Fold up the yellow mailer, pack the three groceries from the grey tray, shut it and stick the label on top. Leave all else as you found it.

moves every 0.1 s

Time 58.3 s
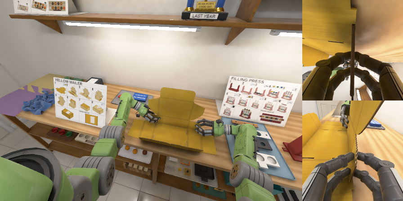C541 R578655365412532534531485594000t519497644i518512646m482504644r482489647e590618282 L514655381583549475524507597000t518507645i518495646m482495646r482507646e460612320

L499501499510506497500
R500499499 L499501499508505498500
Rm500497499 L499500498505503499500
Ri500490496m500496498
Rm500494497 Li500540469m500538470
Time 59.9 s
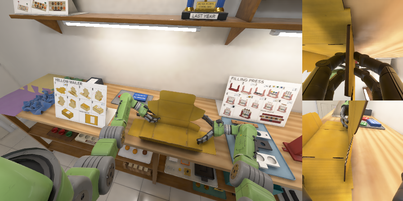C541 R578655365412533534531485594126t519400628i518601629m482600630r482398629e590618282 L513655382583549475530497595000t518506645i518494646m482495646r482507646e460613320

R500499498 Lt500476484i500539469m500538470r500460471
R506499492496501498500
R514498484492501496500
R517497479490502495500 L499500499500500500500
R516497478490502494500 L500500499499500500500
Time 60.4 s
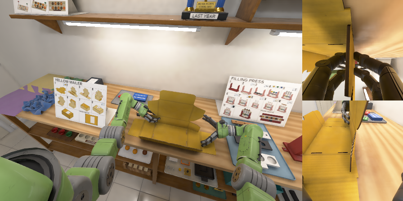C541 R584655360414540533532492594126t519399627i518602628m482600630r482397629e591619278 L513655382583549475530497595000t518506645i518494646m482495646r482507646e460613320

R512498478491502494500
R509499478493502494500 L499500499499501500500t500475484i500540469
R505500477495502494500
R502500476496503494500 L499500499499500500500
R499501477497503495500 L500500499
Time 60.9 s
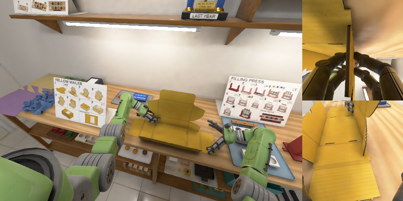C541 R588655348422554532537500593126t519399627i518602628m482600630r482397629e587622269 L513655382583549474530500595000t518506645i518494646m482495646r482507646e459611322

R498501477497502495500 L500500499499500500500
R496501480498502495500e489511485 Le501496503
R493501484498502496500
R488501490
R485500496499500498500
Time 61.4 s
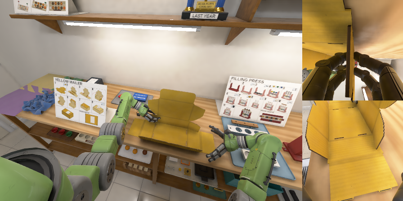C541 R586656339428561533542500591126t519399627i518602628m482600630r482397629e581627261 L514655382583548473530501595000t518506645i518494646m482495646r482507646e460610323

R481500501
R480499504
R482500508
R487500512
R491500514500497500500
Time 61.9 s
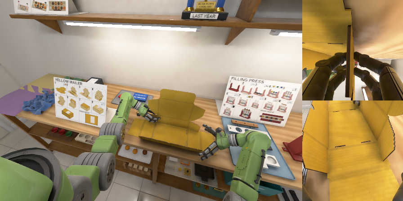C541 R577657343429562533542500591126t519399627i518602628m482600630r482397629e577629261 L514655382583548473530501595000t518506645i518494646m482495646r482507646e460610323

R493500513500493500500
R492501510500488500500
R492501507501485500500
R494500503501488500500
hold
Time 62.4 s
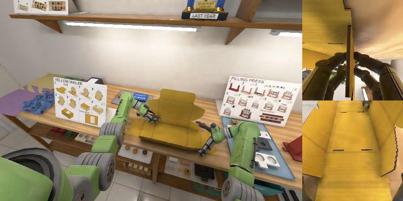C541 R573657347423561518523500597126t519399627i518602628m482600630r482397629e580623271 L514655382583548473530501595000t518506645i518494646m482495646r482507646e460610323

hold
hold
Rm500500501r500501501
Rm500491508r500512510
Rm500485511r500516512
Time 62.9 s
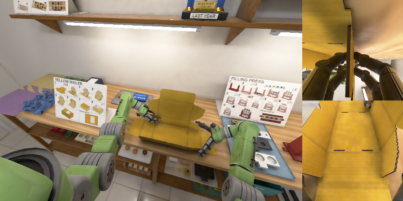C541 R573657347423562518522499598126t519399627i518602628m482600631r482400631e580623271 L514655382583548473530501595000t518506645i518494646m482495646r482507646e460610323

Rm500484511r500516511
Rm500483510r500517510
Rm500483509r500517509
Rm500482508r500518508
Rm500482506r500518507
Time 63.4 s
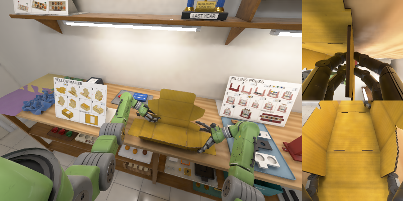C541 R573657347423562518522499598126t519399627i518602628m482574647r482425647e580623271 L514655382583548473530501595000t518506645i518494646m482495646r482507646e460610323

Rm500486504r500518506
Rm500489502r500519505
Rm500490502r500518504
Rm500489501r500513502
Rm500488501
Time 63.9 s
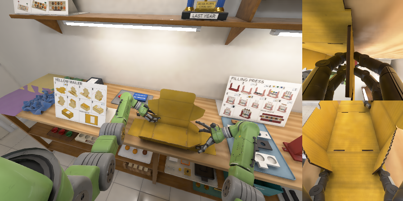C541 R573657347423562518522499598126t519399627i518602628m482556651r482447653e580623271 L514655382583548473530501595000t518506645i518494646m482495646r482507646e460610323

Rt500505506i500495505m500489501 Lt500476485m500539469r500460470
Rt500516514i500487510m500490500
Rt500524516i500484511
Rt500517510i500484510m500497499
Rt500516507i500483509m500500499r501503500
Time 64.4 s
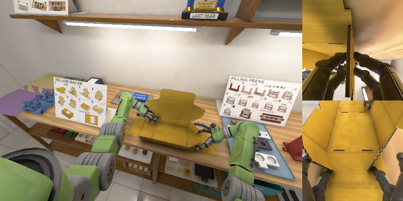C541 R573657347423562518522499598126t519421643i518587640m482545651r482449654e580623271 L514655382583548473530501595000t518506645i518494646m482495646r482507646e460610323

Rt500514505i500482508r501503500
Rt500514504i500484506r501502500
Rt500514504i500487504m500495500r500503501
Rt500516503i500490503r500505501
Rt499516502i500492501m500495499
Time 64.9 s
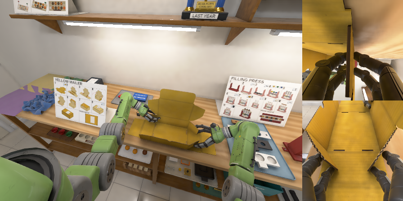C541 R573657347423562518522499598110t519439649i518565649m482545651r482453654e580623271 L514655382583548473530501595000t518506645i518494646m482495646r482507646e460610323

hold
hold
Rt501503497i500493500m500498499r500504500
Rt502500496i500491500m500497499r500506500
R495500500t502499495i500493500r500506500
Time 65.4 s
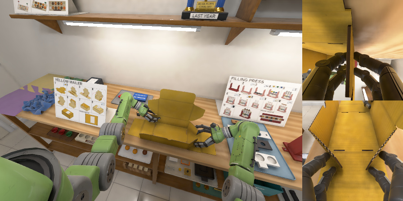C541 R573657347423562518522500598094t518448647i518558648m482540649r482456654e580623271 L514655382583548473530501595000t518506645i518494646m482495646r482507646e460610323

R490500502500501500500t501504496i501497500r499503500
R485500503t500512497i501501500m500499500r499499500
R482500503500501500500t500521498i502502500r499496500
R479500504
R477500505t499499505i500499500r500499500
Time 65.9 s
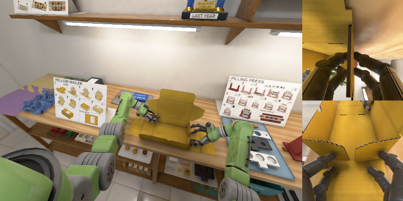C541 R566657349424562519524500597078t519465643i518558648m482539649r482456654e576625270 L513655382583549473530501595000t518506645i518494646m482495646r482507646e460610323

R476500505t498495506r500501500
R475500505t497492505r500503500
R476499505t497488502i500502500
R477500505t499485499
R485500503t502487497r500503500
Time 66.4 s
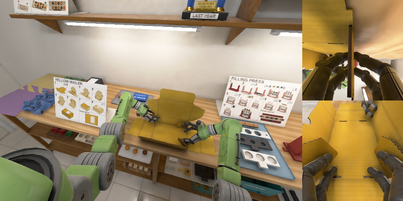C541 R554657352423562518523500597090t516450649i518556648m482539649r482458654e572627270 L513655382583548473530501595000t518506645i518494646m482496646r482507646e460610323

hold
R499500499
hold
Rt501518500
R505499498t500510500i500502498m500494498r500474493
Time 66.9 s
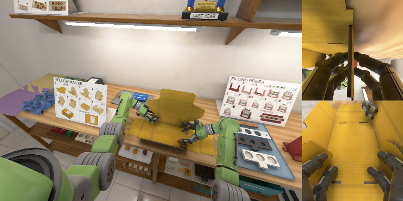C541 R553657352423562518523500597093t518448646i518557648m482539649r482459654e571627270 L513655382583548473530501595000t518506645i518494646m482495646r482507646e460610323

R519496494500501500500t500512500i500496498r500479492
R533492490500502500500t500509500i500493498m500493498r500486493
R540489488500502499500t500511500i500490499m500494499r500500496
R541486488500501498500t500511500i500488500r500508499
R542482488500499496500t500504500i500487500m500497500r500511500
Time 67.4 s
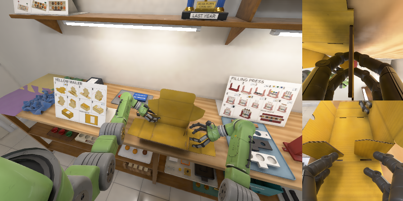C541 R569653348425563520526499597063t518467646i518546646m482530647r482445647e577623269 L514655382583548473530501595000t518506645i518494646m482495646r482507646e460610323

R540481489502496494500t500505500i500488500r500512500
R533485492508491492500i500488500r500512500
R525490496513486491500i500490500r500512500
R519495499517482490500i500495500r500512500e509490506
R516497500520480490500i500496500r500512500e507489505
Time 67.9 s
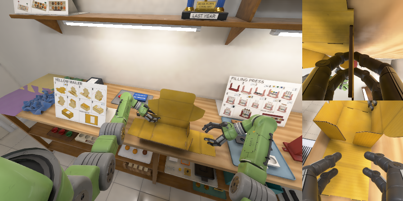C541 R585647345430569519506479598042t518472647i518530647m482528647r482462647e584616271 L514655382583548473530501595000t518506645i518494646m482495646r482507646e460610323

R515498500521479490500t500507499i500490498m500489498r500509499e507489505 Le500500501
R515498500520478490500t500501500i500499500m500499500r500500499e507490505
R515498500520478490500t500499500i500501500r500503500e507490506
R515497501520478490500m500505501e507488505 L500499498e500502500
R515498501519478490500e507487505 L499496497e500504500
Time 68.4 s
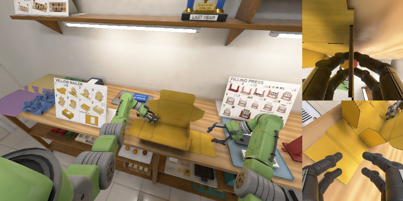C541 R594647346435574519463448577039t518473646i518527646m482527647r482470646e588611273 L514656382583548473530501595000t518506645i518494646m482495646r482507646e460611323

R515498500519477490500e507490506 L499492496e500503499
R515497500519477491500 L499488495
R514498500518478491500 L498487494
R512501500516480492500 L498487494
R508506500513483493500 L498487494
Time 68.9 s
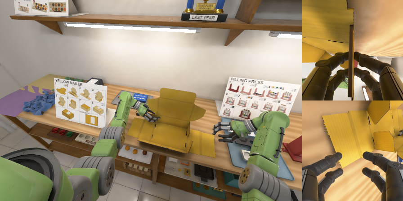C541 R602648347440578518430437535039t518472646i518528646m482528647r482472647e591609276 L513651380583549474530501595000t518506645i518494646m482495646r482507646e459613319

R502514501508490495500 L498487493
R496520501503496497500 L498488493
R493524500501499499500 L498491494
R494521500 L499494496
R496512500 L499496498
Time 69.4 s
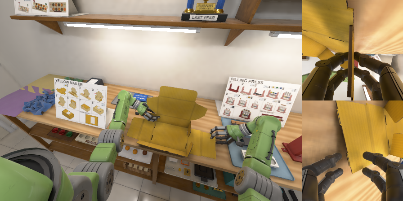C541 R601658348441579518425438523039t518472646i518528646m482528647r482472647e590616276 L512646378583549474530501595000t518506645i518494646m482495646r482507646e459614317

L500498498
hold
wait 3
R499500498
hold
hold
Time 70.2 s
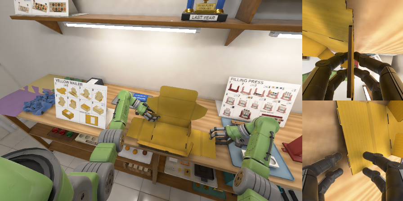C541 R601659347441579518425438523039t518472646i518528646m482528647r482472647e590617275 L512646377583549473530501595000t518506645i518494646m482495646r482507646e459614316

R499499499 L498491495t500477486m500539468
L498485492
L498488494
hold
Rm500498499
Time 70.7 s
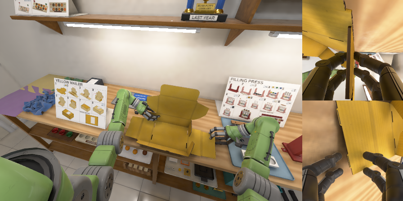C541 R601659348441579518425438523039t518472646i518528646m482529647r482472647e590617276 L512642376583549474530501596000t518506645i518494646m482495646r482507646e459614315

R499500499
R498500498
R491499496501499503500
R483498493502499507500m500497500
R481495492503499510500
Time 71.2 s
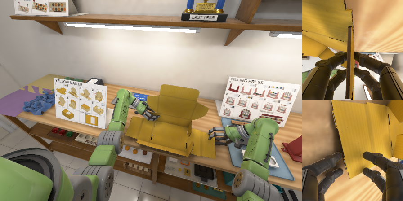C541 R597659346437576519428434521039t518472646i518528646m482528646r482472647e589618274 L512642376583549473530501595000t518506645i518494646m482495646r482507646e459614315

R483492493504499511500 L500501499
R488486495507500514500 L501511505
R493480497508501517500 L503521510
R494474500507501515500m500501500 L503522510500500500500
R492472502505500511500 L502517507
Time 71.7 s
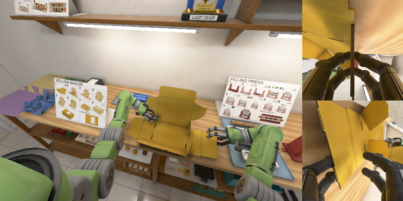C541 R591650345421555527446417513040t518472646i518528646m482526646r482472647e589617270 L513649379583548473530502595000t518507645i518495646m482495646r482507646e459613319

R488470503504500509500 L501515505
R486470505504500509500t500501500 L500514503
R483472506504500511500 L500512502
R481475507505501514500 L500509502
R479479508505501516500t500501500 L500505501
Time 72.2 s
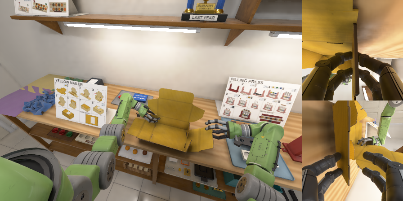C541 R583635348412537531463407507040t518472647i518528646m482528646r482471647e588615270 L513656382584548473530502595000t518507645i518495646m482496646r482508646e460612323

R477482509506500516500
R474487509506500516500t500501500r500502499
R472492510506501516500
R471499510506501516500r500502500
R472505510505500514500r500502500
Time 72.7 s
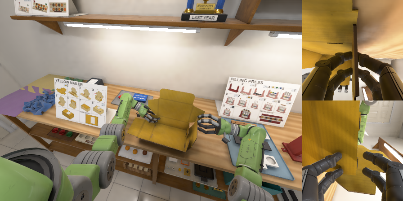C541 R569628354406507534492400497039t518473647i518528646m482528646r482472646e583620270 L513656382583548473530502595000t518507645i518495646m482496646r482508646e460612323

R479515506502500506500t500499500r500500501
R487521503499501496500
R493517501496501487500r500499500
R495509500493500482500
R495504501492500479500t500495501
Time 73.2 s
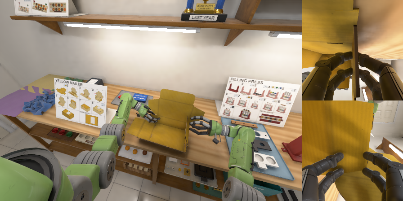C541 R563636356407517533482402501036t519476645i518528646m482528646r482473646e579622270 L513656382583549473530501595000t518507645i518495646m482496646r482508646e460612323

R495502501493500480500
R496501500495501487500t500494502r500498501
R498501500t500495502
Rt500498501
Re501487502
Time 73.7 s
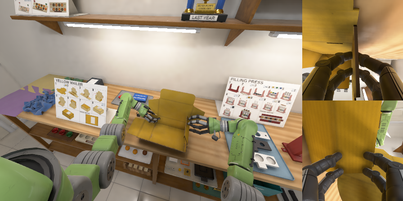C541 R562637357413537532464407508040t519473647i518528646m482528646r482472647e578620270 L513656382583549473530501595000t518507645i518495646m482496646r482508646e460612323

Ri500499501
hold
R499500499499500496500t500494500i500502501m500503500r500496500
R497499497490503482500t499487500i500508500m500509500r500489500 L500500498502500499500
R496498494482508469500t499479500i500516500m500514501r500485500 L500500497504500499500
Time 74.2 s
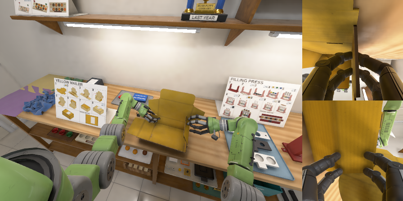C541 R561638356418548531454412514047t518467647i518531647m482530646r482469647e576618270 L513656382583549474530501595000t518507645i518495646m482496646r482508646e459612322

R496498493484513471500t500484500i500523499m500517500r500483500 L499500496504500498500
R496501492489517479500t500486500i500528498m500518500r500483500 L499500496504500498500t500476486m500538470r500458469
R495504491493519487500t501487500i500531496m500518500r500483500 L500500497504500498500
R495506489496521492500t500484500i500532495m500518500r500483500 L500501497505501498500
R495508487497522495500t500484500i500530493m500518500r500482500 L500501497505501498500
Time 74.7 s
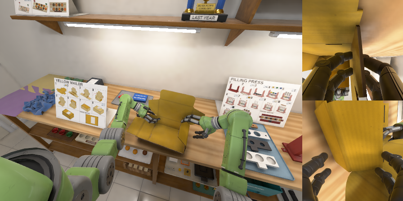C541 R560640352450578538438437547112t518441647i518569644m482557647r482443647e566620261 L513656382584548477530494595000t518507645i518495646m482496645r482508646e460615319

R494508486497522497500t500483499i500526491m500518499r500482499 L500500497504500498500
R493507486496522497500t500484496i500510496m500521494r500482495
R494506486496521497500t500488496i500497502m500518493 L500500498
R494504486496520497500i500491505m500514493
R493504485496519498500t500497498i500493504
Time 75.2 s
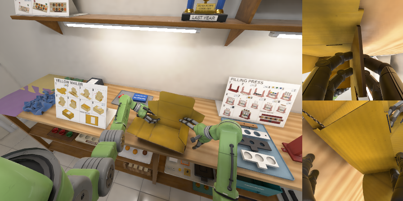C541 R558643345472582549459443572126t518419643i518588639m482585641r482420643e559625247 L513656381585548478530490595000t518507645i518495645m482496645r482508646e459617318

R492503485495518498500t500500499i500493503
R492503485494518498500i500491504m500500499
R492502485493517498500i500491504m500497502 L501500499501500500500
R492501485493516498500i500493504m500494503
R491502487494516499500i500493504m500492504
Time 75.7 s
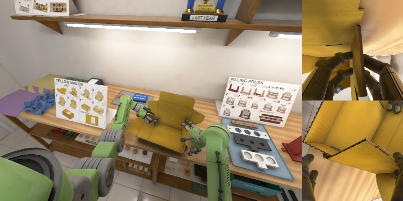C541 R554644338491588548484452586126t518419642i518583641m482590638r482419642e555624240 L513656381585548479530490595000t518507645i518495645m482496645r482508646e460617318

R491502490495515499500i500493504m500491504
R494502494497509499500m500492504
Ri500494503m500492504
R500503498m500492504
Rm500491505
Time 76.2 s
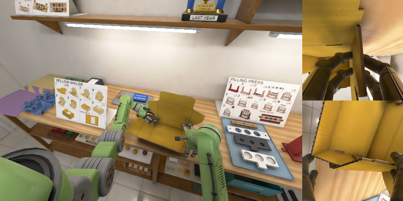C541 R552644336499589546497454589126t518419642i518580643m482585640r482419642e555623238 L513656381585548479530490595000t518507645i518495645m482496645r482508646e460617318

R499503498499498501500m500491505
R494502496501496504500i500496501m500491505
R489501496503493507500i500497501m500491505 Lt500475485i500539471m500537471r500458468
R488502499502491508500m500491504
R490504504500490508500i500499501
